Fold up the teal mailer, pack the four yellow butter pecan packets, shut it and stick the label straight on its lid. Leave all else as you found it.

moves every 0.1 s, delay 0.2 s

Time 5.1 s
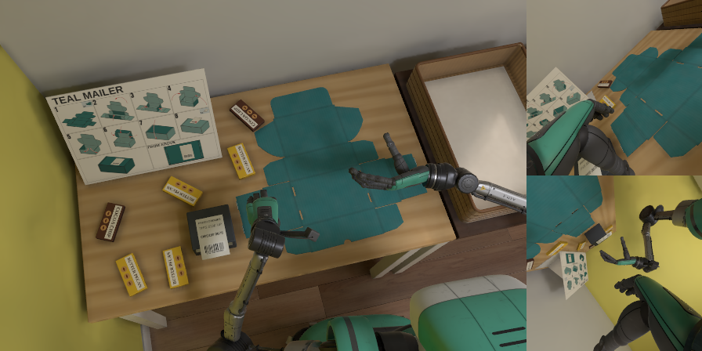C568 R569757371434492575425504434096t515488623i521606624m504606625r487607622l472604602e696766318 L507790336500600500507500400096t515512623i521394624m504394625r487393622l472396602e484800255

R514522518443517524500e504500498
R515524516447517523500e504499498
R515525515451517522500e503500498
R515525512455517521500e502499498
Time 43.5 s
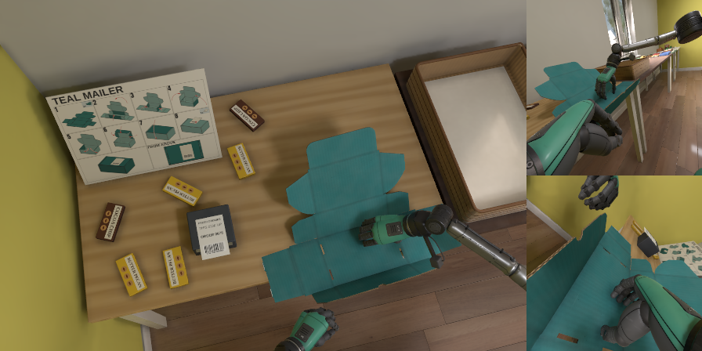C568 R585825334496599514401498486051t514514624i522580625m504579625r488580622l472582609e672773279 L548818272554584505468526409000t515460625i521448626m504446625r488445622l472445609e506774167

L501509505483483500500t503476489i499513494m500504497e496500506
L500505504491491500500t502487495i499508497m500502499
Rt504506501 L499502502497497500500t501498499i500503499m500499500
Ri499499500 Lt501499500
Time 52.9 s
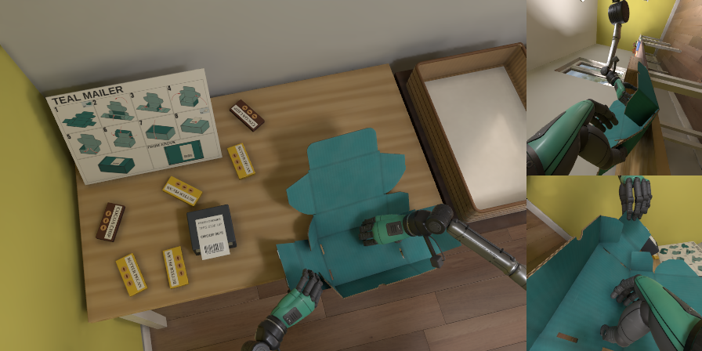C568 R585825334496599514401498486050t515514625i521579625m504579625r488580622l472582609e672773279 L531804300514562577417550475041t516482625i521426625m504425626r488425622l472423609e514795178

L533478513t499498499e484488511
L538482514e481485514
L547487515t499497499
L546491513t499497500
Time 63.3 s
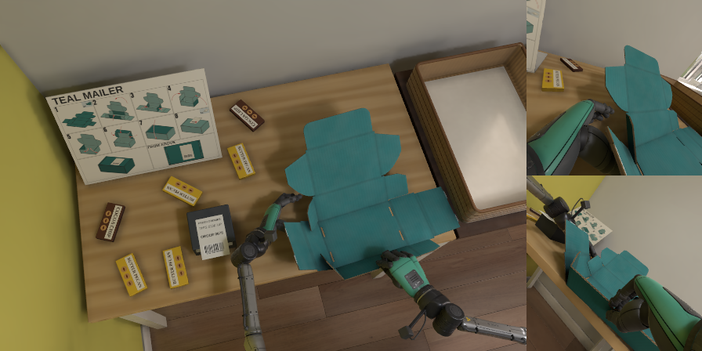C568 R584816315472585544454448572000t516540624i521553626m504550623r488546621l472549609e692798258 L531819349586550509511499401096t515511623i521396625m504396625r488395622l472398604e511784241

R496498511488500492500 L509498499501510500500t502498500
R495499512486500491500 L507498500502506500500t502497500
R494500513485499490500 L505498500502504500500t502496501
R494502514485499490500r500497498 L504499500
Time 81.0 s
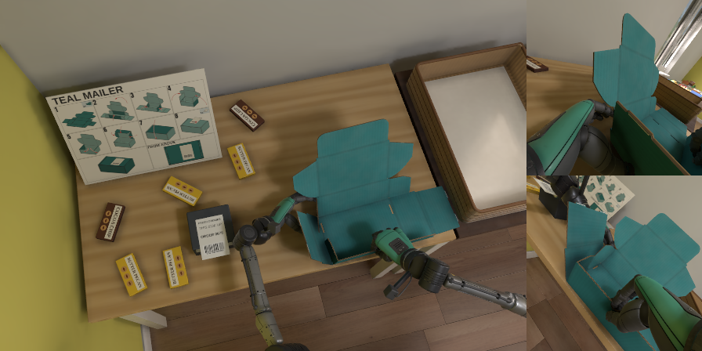C568 R581814324493599511447487584000t515538625i521552626m504549623r488544620l472549609e677786272 L539818348586549489485503401091t517506623i520404626m504396625r488395622l472398604e519780253

Rt504535482i498479490m500497498r500499499 L513498493503506495500i501504501
L511499489500503494500
L510498488497501494500
L507499491
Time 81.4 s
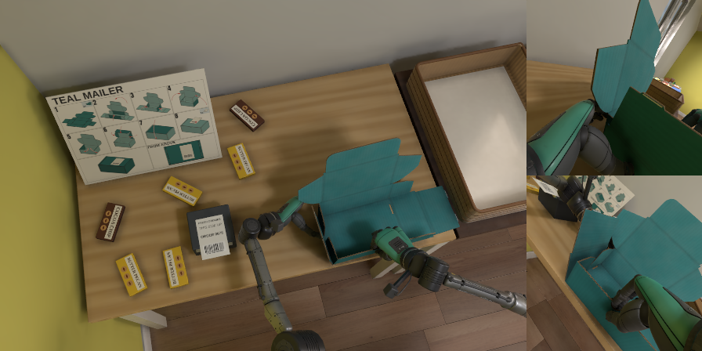C568 R581814325493599511447487584000t515539624i521553626m504549623r488545621l472549609e677786272 L545816346587545482475509404090t517506623i520404627m504396625r488395622l472398604e522781255

R499510500499500499500 L504500495498500498500i501502500
hold
hold
hold
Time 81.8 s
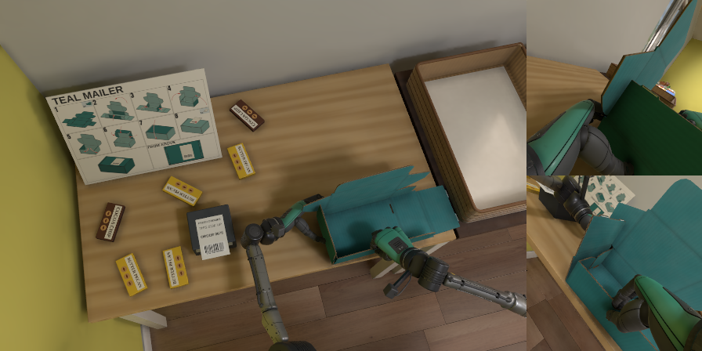C568 R581814325493599511447487584000t515540624i520553626m504550623r487545621l472549609e677786272 L547815343589540480475507403091t516505623i520403626m504396625r488395622l472398604e520783251

L502502500500501500500i501506502
hold
Li501506501
hold
Li501505501
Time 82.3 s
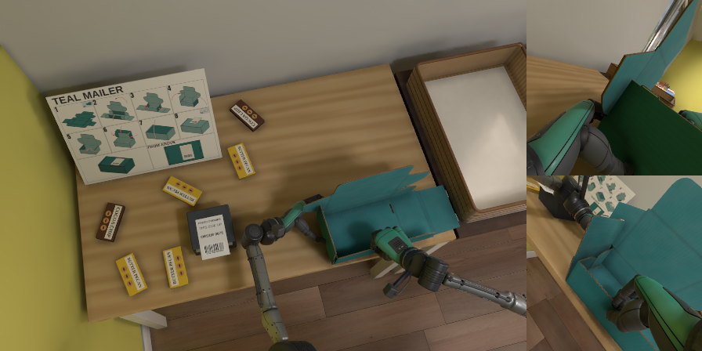C568 R581814325493599511447487584000t515540624i520553626m504550623r487545621l472549609e677786272 L547815343589540480475507403091t516505623i521402627m504396625r488395622l472398604e520783252

hold
Li501505501
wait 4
Li501506501
hold
hold
Li501507502
hold
hold
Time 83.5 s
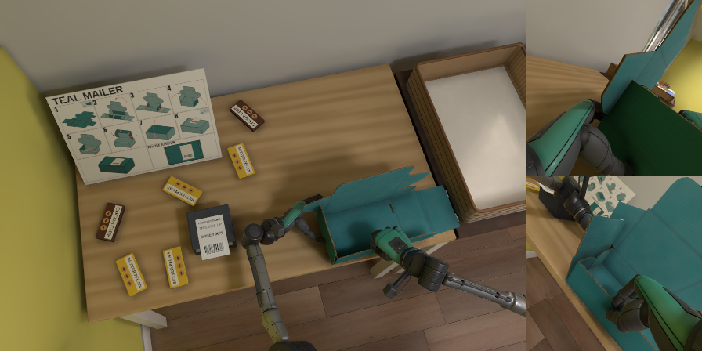C568 R581814325493599511447487584000t515540624i520553626m504550623r487545621l472549609e677786272 L547815343589540480475507403091t516506623i521403626m504396625r488395622l472398604e520783252

hold
Li501506501
Li501505501
Li501504500
hold
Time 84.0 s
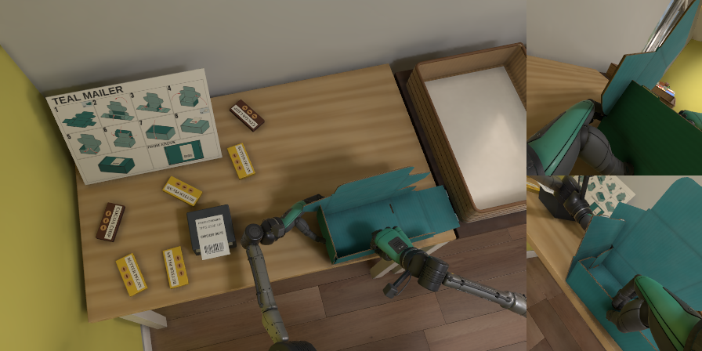C568 R581814325493599511447487584000t515540624i520553626m504550623r487545621l472549609e677786272 L547815343589540480475507403091t516506623i521403627m504396625r488395622l472398604e520783252

Li501503501
Li500504501
hold
hold
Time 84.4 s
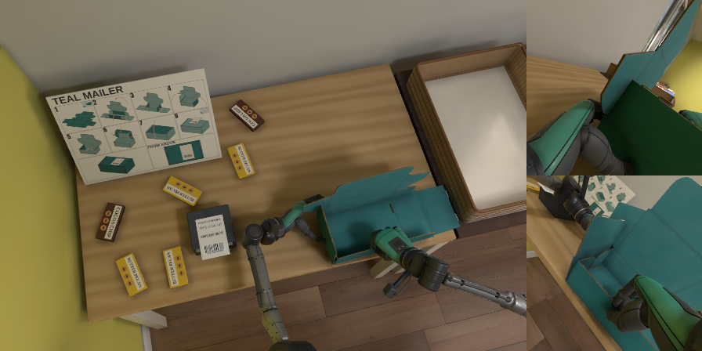C568 R581814325493599511447487584000t515540624i520553626m504550623r487545621l472549609e677786272 L547815343589540480475507403092t516505623i521402626m504396625r488395622l472398604e520783252

hold
hold
Li501505501
hold
hold
Li501506501
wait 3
Li500507502
hold
hold
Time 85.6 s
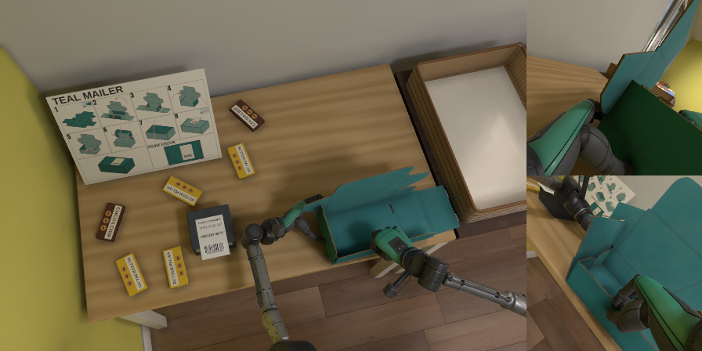C568 R581814325493599511447487584000t515540624i520553626m504550623r487545621l472549609e677786272 L547815343589540480475507403091t516506623i521402626m504396625r488395622l472398604e520783252

hold
Li501506501
hold
Li501505501
Li501504501
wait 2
Li501504500
Li501503500
hold
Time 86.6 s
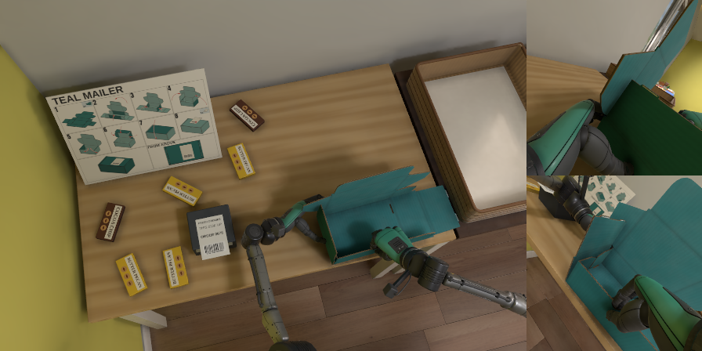C568 R581814325493599511447487584000t515540624i520553626m504550623r487545621l472549609e677786272 L547815343589540480475507403092t516505623i521402626m504396625r488395622l472398604e520783252

Li501504501
Li500505502
Li500506502
hold
Li501505501
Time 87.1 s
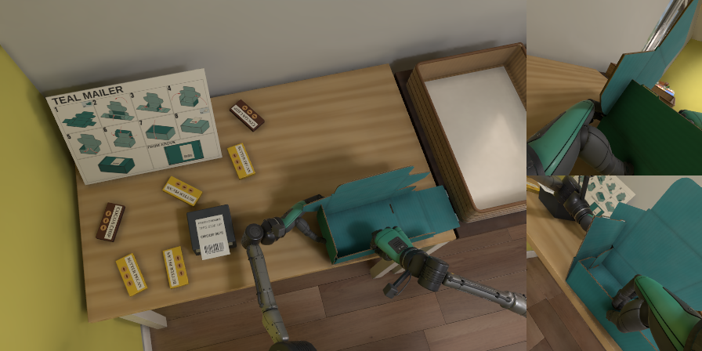C568 R581814325493599511447487584000t515540624i520553626m504550623r487545621l472549609e677786272 L547815343589540480475507403092t516505623i521401626m504396625r488395622l472398604e520783252

hold
Li501503500
hold
Li501503500
hold
Li501505501
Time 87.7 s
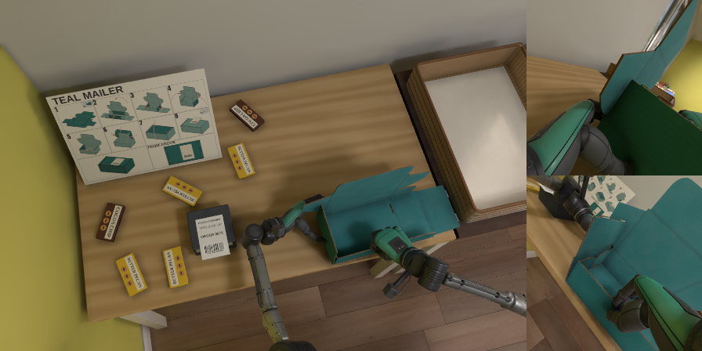C568 R581814325493599511447487584000t515540624i520553626m504550623r487545621l472549609e677786272 L547815343589540480475507403092t516506623i521401626m504396625r488395622l472398604e520783252

Li500507502
Li500508502
Li500507502
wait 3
Li501506501
hold
Li501505501
hold
hold
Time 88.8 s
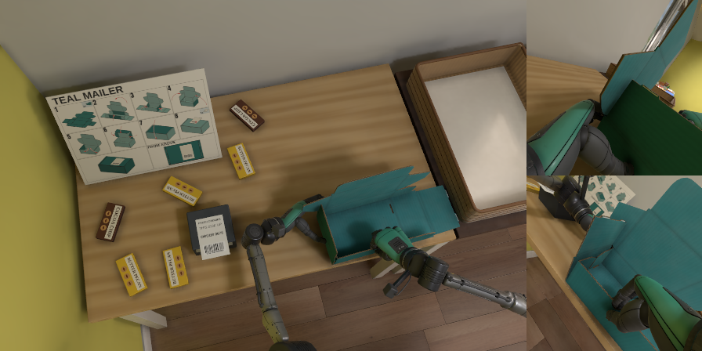C568 R581814325493599511447487584000t515540624i520553626m504550623r487545621l472549609e677786272 L547815343589540480475507403092t516506623i521402626m504396625r488395622l472398604e520783252

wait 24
Li500505501
hold
hold
hold
Li501505501
hold
hold
hold
hold
hold
hold
Li501506501
hold
hold
hold
Li500506501
Li500507502
hold
Li500508502
hold
Li501506501
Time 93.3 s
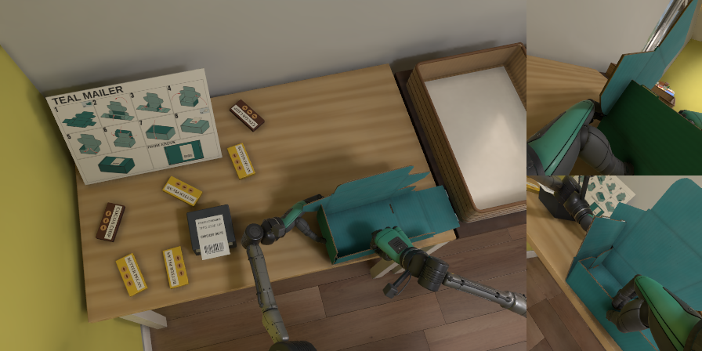C568 R581814325493599511447487584000t515540624i520553626m504550623r487545621l472549609e677786272 L547815343589540480475507403092t517506623i521402626m504396625r488395622l472398604e520783252

hold
Li501504501
L501501499498500500500
L500498498492498498500i501504501
L500496497486497497500e490498493
L500494497482496496500i501504500e489496493
L499493498481495496500i500504501
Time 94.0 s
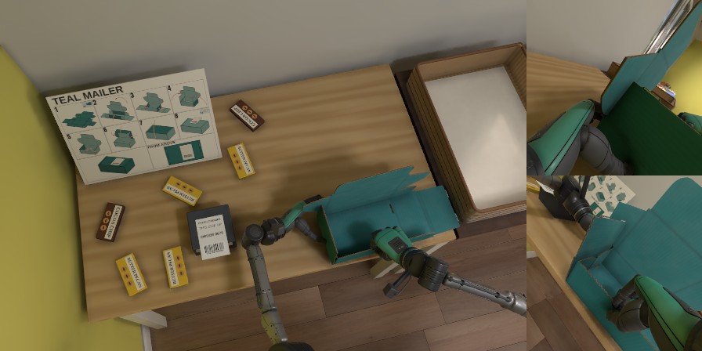C568 R581814325493599511447487584000t515540624i520553626m504550623r487545621l472549609e677786272 L547814342591537479477499403093t516506623i521400626m504396625r488395622l472398604e518783250

L498493500481495496500i500504501
L497494503482495497500i500505501
L497494505482495497500
L498494505482494497500t502498501i500507501m500502500r500503500l500501500
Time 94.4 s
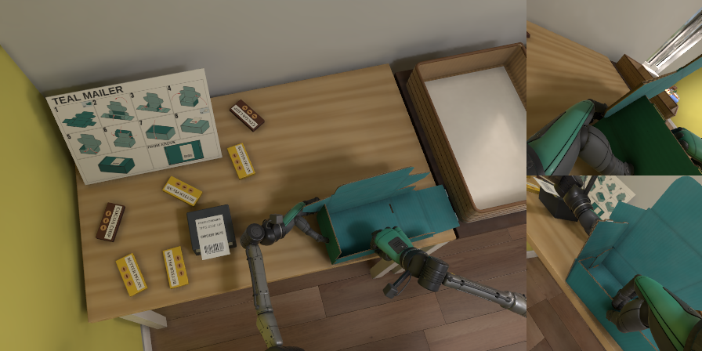C568 R581814325493599511447487584000t515540624i520553626m504550623r487545621l472549609e677786272 L546810342594525477484473405093t516506623i521401626m504396625r488395622l472398604e516781249

L500495505484492498500t502497501i500505501r500502500l499500500
L503497505486489499500t501497502i499505502m500504500r500505500l500501500
L507499505490487500500
L511501503496485500500t501496502i500498500m500503500r500506500l499501501
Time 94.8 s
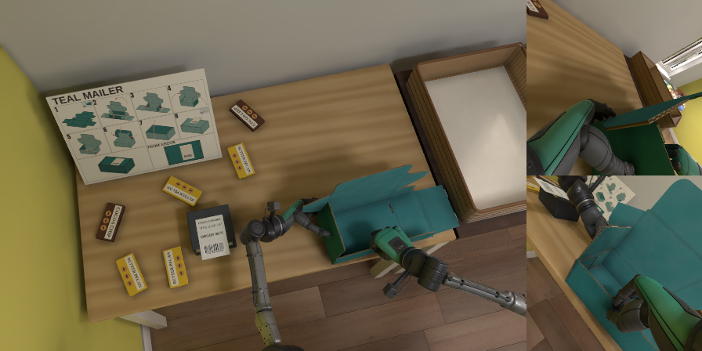C568 R581814325493599511447487584000t515540624i520553626m504550623r487545621l472549609e676786272 L547808344597518482492455411089t516506624i521406627m504398625r488396622l473400604e514780248

L514504501503485500500i500495498r500506500
L515507498508486500500i500494498
L515509496513489500500t500493502m500501500r500502500l499500500
L512510494514492500500t498492501i500499500m500502500
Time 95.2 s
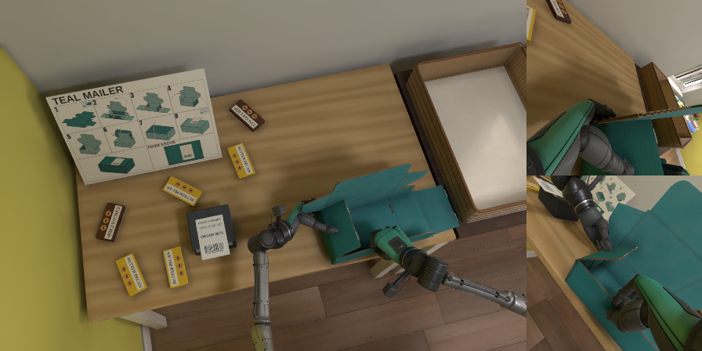C568 R581814325493599511447487584000t515541624i520554627m504551623r487546621l472549609e676786272 L550809345598519502510457410089t517506625i521403626m504401625r488401621l472398604e508783238

L509508495510496500500l500499500
hold
Lr500501501
Li500501500
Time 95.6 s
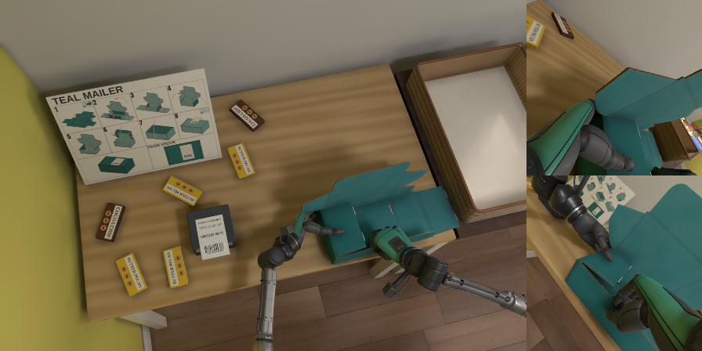C568 R581814325493599511447487584000t515541624i520554627m504551623r487546621l472549609e676786272 L551810344597519512517470406082t519500626i521402626m504402625r488400621l473394601e507787231

Ll499501501
Lt496500500i500499500
L506504499500500500500t496501500m500499500r500501500
L506505498501499502500m500501500e497498496
R500510500 L506505498502498503500t496502499i500499499m500499500r500501500
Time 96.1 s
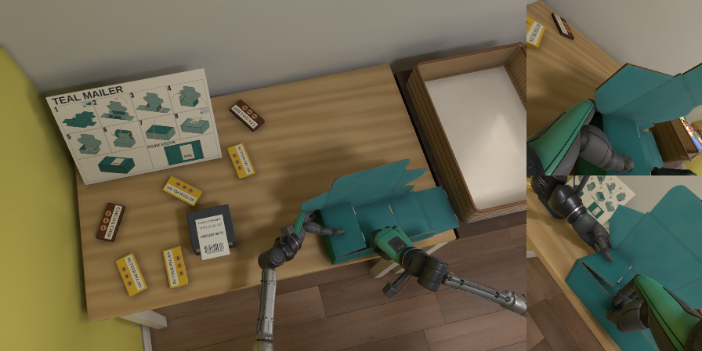C568 R581814325493599511447487584000t515541624i520554627m504551623r487546621l472549609e676786272 L551810344597519512517470406083t519500626i521401626m504402625r488400622l473394601e507787231

L506505497502497503500t497499499m500501500
L506506497502497503500t496497500i500501500
L506506498502497504500t496498500
L505506498501498503500m500502500
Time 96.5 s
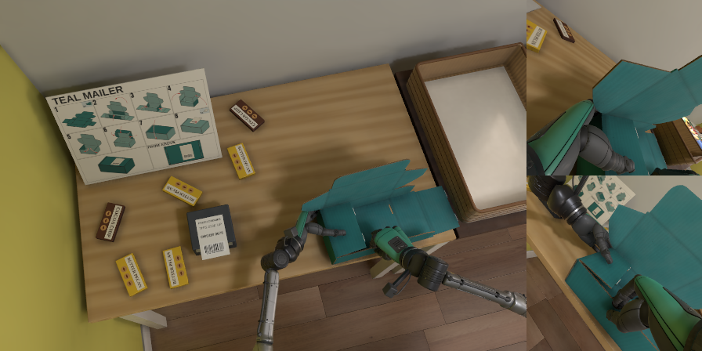C568 R581814325493599511447487584000t515541624i520554627m504551623r487546621l472549609e676786272 L552811344596523516522473406085t519501625i521401625m504402625r488399621l472393600e506786229

Lt496499500
Lt496500500i500500499m500501500
hold
Lt496501500i500499500
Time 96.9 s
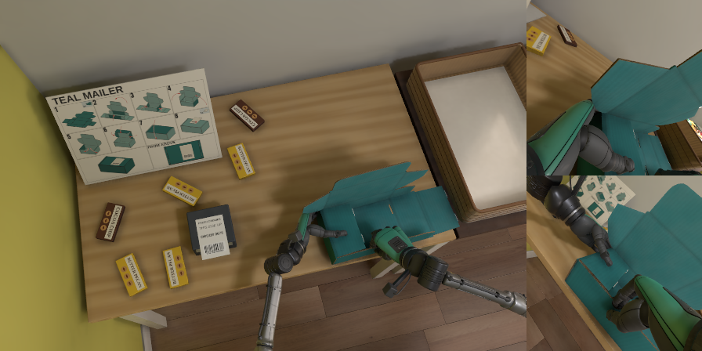C568 R581814325493599511447487584000t515541624i520554627m504551623r487546621l472549609e676786272 L553811344595525519525475406084t519501625i521401626m504403625r488399621l472393600e505785228

R500500501500500500500
hold
L504504499
hold
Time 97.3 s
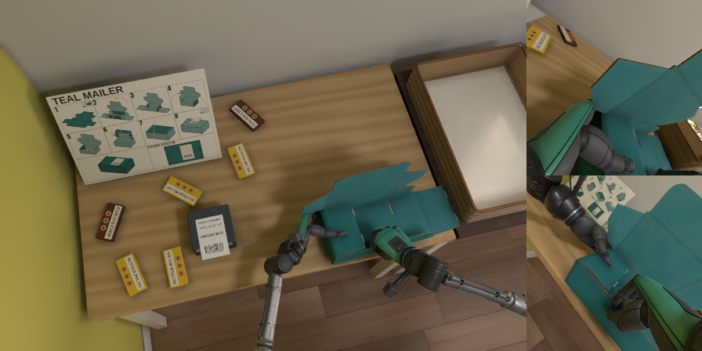C568 R581814325493599510447488584000t516540624i520554627m504551623r487546621l472549609e677786272 L553812344595525519525475407085t519502625i521400626m504403625r488400621l473393601e505785228

hold
R500500500500500500500
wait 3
Rt502524489i500483493m500497498r501498499
Rt501507498i500495499m500499500r500499500
Rt500499500i499500500m500501500r500501500l500501500
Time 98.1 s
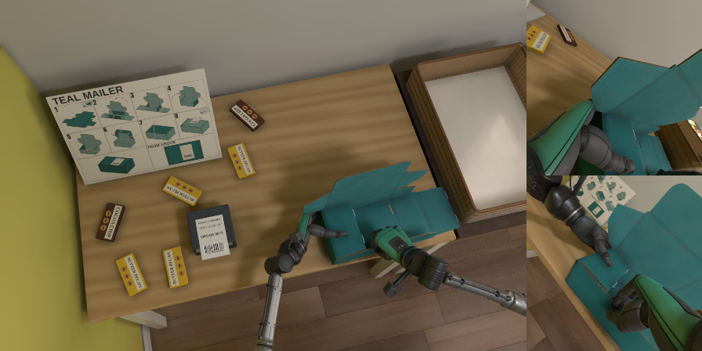C568 R581814325494599510447488584000t516540624i521554627m504551623r487546621l472549609e677786272 L553812344595525519526475407086t519502625i521400626m504403625r488400621l473393601e505785228

Rt499499500i497501500m500502500r500502500l500502500
Rt499499500i499502500m500503500r500503500l500503500
Rt500499499i499503499m500503500r500503500l500503500
Rt500495499i499508499m500507500r500508500l500509500
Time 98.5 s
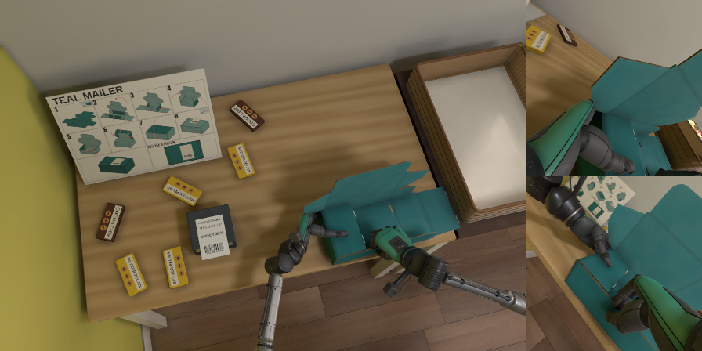C568 R581814325493599510447488584002t516537625i520555627m504552623r487547621l472551609e677786272 L553812344595525519525475407086t519503625i521400626m504403625r488400621l473394601e505785228

Rt500494499i500507499m500507501r500510500l500512500
Rt500494500i501505500r500509500l500509500
Rt500499501i501501500r500508501l500505500
R501500500502500501500t500497501i501503500m500505501r500508501l500506500
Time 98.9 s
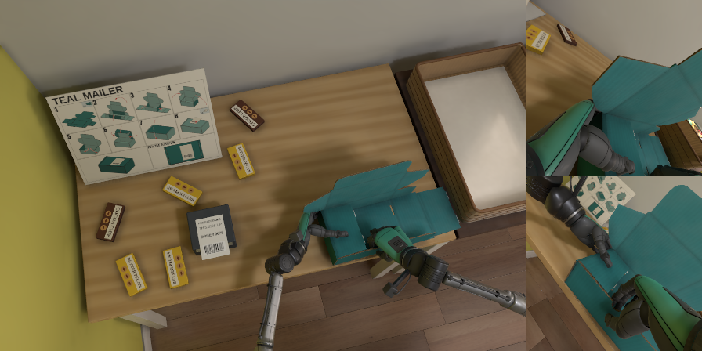C568 R581814325493599510447488584015t515531624i520562626m504560624r487557621l472562609e676786272 L553812344595525519525475407086t519503625i521400626m504403625r488400621l473394601e505785228

R502502501508501504500t500493500i501508500m500510501r500511501l501509500
R503503501513502508500r500509500l500508500
R503499500516502510500l500505500
R503494500517502511500
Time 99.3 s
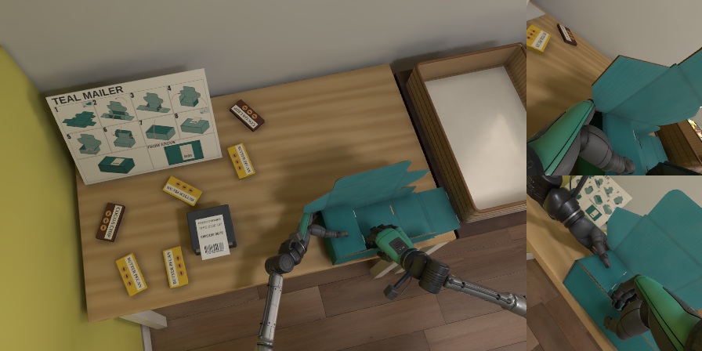C568 R581815326489597519449477583028t515525624i521569626m504568625r487569622l473571609e680788270 L553812344595525519525475407086t519503625i521400626m504403625r488400621l473394601e505785228

R503492501518501511500
R503493501518501510500t500498500i500502500m500502500r500502500l500503500
R502493499517500509500t500493501i500506500m500507500r500507500l500507500
R500494497517498509500t500494500
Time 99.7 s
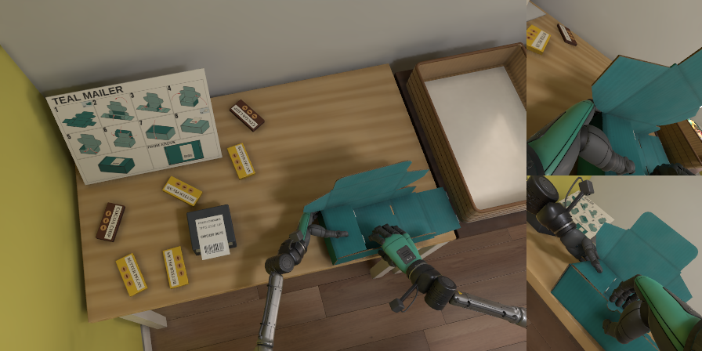C568 R582811327476587542455451575032t515523624i521571626m504570625r487571622l472573610e686794263 L553812344595525519525475407086t519503625i521400626m504403625r488400621l473394601e505785228

R499495496518497509500e509514483
R498496496518497509500e507514481
R497497496518497508500t500499500e503515480
R494497495516496507500t500499500i500501500l500501500
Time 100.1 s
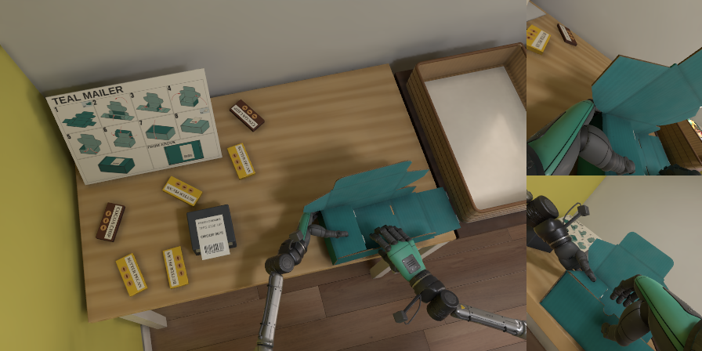C568 R581809326464571560461430559044t515517624i521576626m504577625r487577622l472579610e690800257 L553812344595525519525475407086t519503625i521400626m504403625r488400621l473394601e505785228

R486500493512497505500
R477500492507499503500
R470501492503500501500
R467501492i500495500m500496500r500497500l500498500
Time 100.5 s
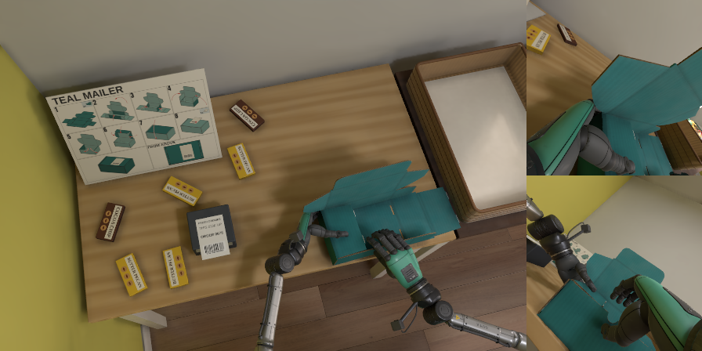C568 R576808324457557570464418545046t515516624i521577626m504577625r487578622l472580610e686805251 L553812344595525519525475407086t519503625i521400626m504403625r488400621l473394601e505785228

R471502493499500498500t500505500i500496500m500499500r500493500l500493500
R477502494497500497500t501509499i500495499m500498499e480498506
R484502497495500496500i500498499e486495509
R488502499493501495500
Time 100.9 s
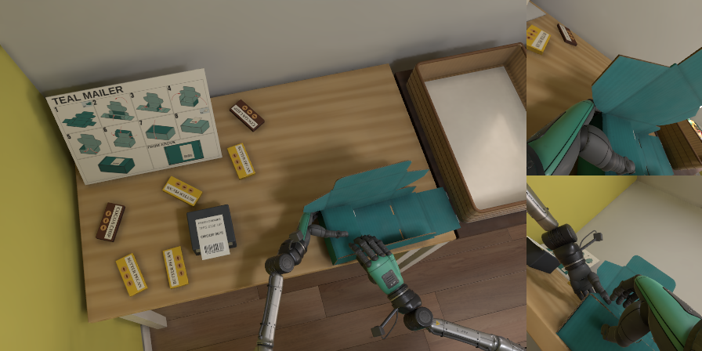C568 R564809321458559569463419546041t515517624i521573626m504575625r487572622l472574610e675806251 L553812344595525519525475407086t519503625i521400626m504403625r488400621l473394601e505785228

R490502499492501495500
R491502499493500495500
R495502499496500497500
Rt500504500i500498500m500498500r500498500l500497500
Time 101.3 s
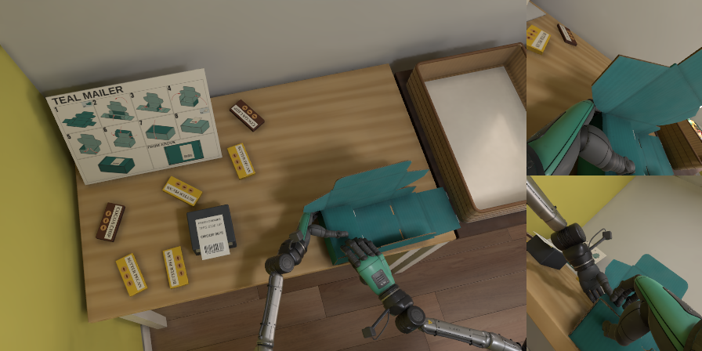C568 R560810320463568563458427554036t515522623i521572625m504574624r487571622l472573610e671804254 L553812344595525519525475407086t519503625i521400626m504403625r488400621l473394601e505785228

R500500500
Rt500504500i500497500m500498500r500497500
Rt500504500i500497500m500498501l500498500
Rt500505500r500498500 L500501499498504501500t496500500m500499500
Rt500506499i500497500m500498500r500498500l501498500 L498499499495511502500t496502500i500499500m500497500r500499500l499503502
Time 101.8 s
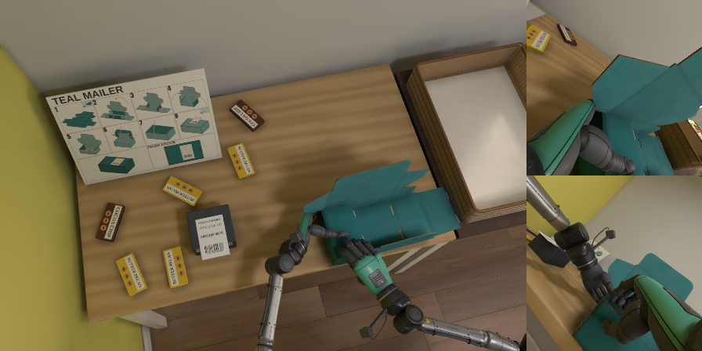C568 R560810319464569563457428555032t515523624i521570625m504572625r487568622l472570610e670804255 L553812344595525519525475407086t519503625i521400626m504403625r488400621l473394601e505785228

Rt500507499i500496500m500497500r500497500l501497500 L495497499493517503500t496505499i500498500m500495500r500498500
L494495499493519503500m500498500r499500500l499504502
Rm500498500 L493494499494519505500t497508498i500496499m500494500r499497501l500501501
Rt500505499 L492495499497519507500i500496498m499494500r499498501
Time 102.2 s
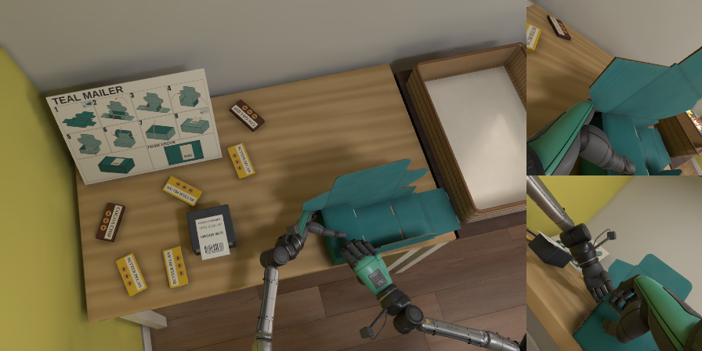C568 R559810319464569563457428555030t515524624i521569626m504570625r487565622l473567610e670804255 L552811343596528502511469406093t517506625i521398625m504398625r488397621l472396602e507783236

Rt500504499i500498499 L491496498501518509500t500504499m499495500r499498501l500501501
Rt500502499m500499499 L490497498503518510500i500498499r499499501l500499500
Rt500501500i500499500 L490497499504518510500i500498499m500501500
L490498499504518510500r500501500
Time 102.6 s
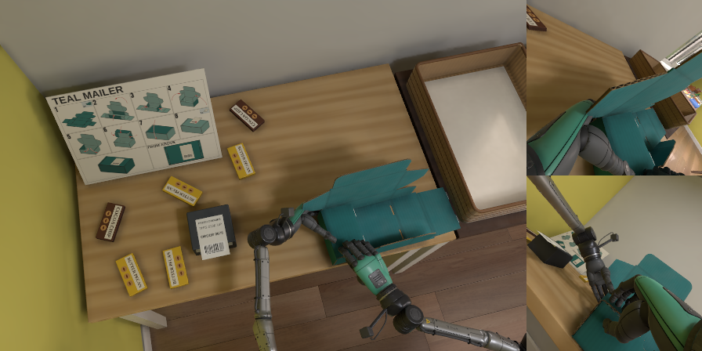C568 R559810320464569563457428555029t515525624i521569625m504570625r487564622l473566610e670804255 L549810342591536478490467406096t515513623i521396625m504392625r487392621l472397603e512779247

Rt500501500m500500501 L491500499506516508500i500498499
L492501498508513506500m500501500
Rt499500500 L494504497512509501500
L495507497515505497500i500501500m500502500r500501500
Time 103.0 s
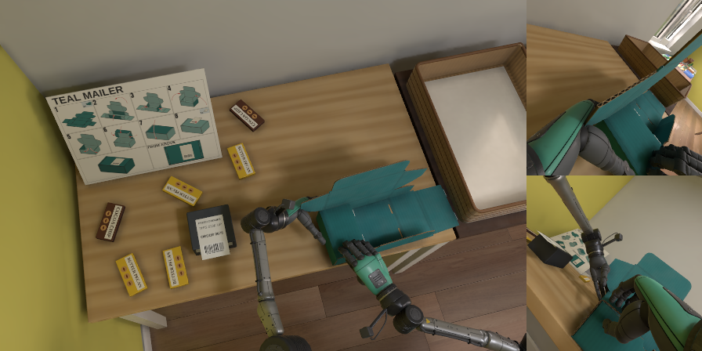C568 R559810319464569563457428554030t516524624i521569626m504570625r487564622l473566610e670804255 L545810341579548461473471408096t515513623i521394624m504392625r487393622l472396602e518773256

Rm500500499 L499510497516500493500t500499501l500501500
L503510497514495492500i500502501
L508509496511490490500
L511508495509487489500t500498501i500503501m500501501r500501500l500500501e487525464
